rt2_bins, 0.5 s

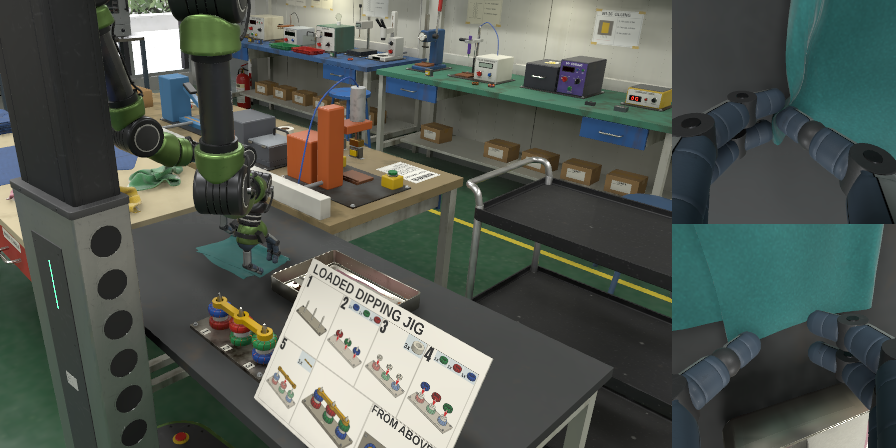R 377 -15 32, 40 0 -91, 91 1 40, 31, tips 0 -25 145, 12 23 147, -12 23 147. L 459 208 28, 16 1 -99, -99 -5 -16, 0, tips 0 4 144, 12 -8 147, -12 -13 145. Base. Camera -624 -1131 814, 69 60 -41, 66 -75 2

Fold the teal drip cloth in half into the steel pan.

0 127 128 126 128 128 128 192 128 128 128 128 128 128 128 128 128 128 128 128 128 128 128 255 128 128 128 128 128 128 128 128 128 128 128 128
